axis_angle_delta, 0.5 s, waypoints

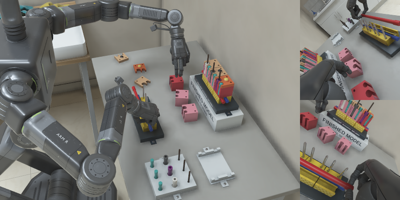R 426 -72 92, -1 9 -100, 98 17 0, 1, tips 17 34 106, 19 57 108, 7 45 63, -10 42 56, -22 42 51. L 578 238 112, 1 -1 -100, -10 100 -1, 79, tips 15 0 124, 23 -94 126, 7 -94 125, -10 -40 66, -22 -39 60. Base. Camera 381 -965 1037, 5 73 -68, 100 -7 -1

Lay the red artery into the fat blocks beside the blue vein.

right position: -0.1 -0.1 -1.1; rotation: 0.61 0.30 0.74 0.2; gripper: 0.0; thumb: 0.2 1.4 -0.8; index: 0.2 -1.5 -1.0; middle: 0.0 0.0 0.0; ring: 0.0 0.0 0.0; little: 0.1 0.0 0.1
left position: 0.0 0.0 0.0; gripper: 8.0; thumb: 0.0 0.0 0.0; index: 0.0 0.0 0.0; middle: 0.0 0.0 0.0; ring: 0.0 0.0 0.0; little: 0.0 0.0 0.0
base: 0.0 0.0 0.0
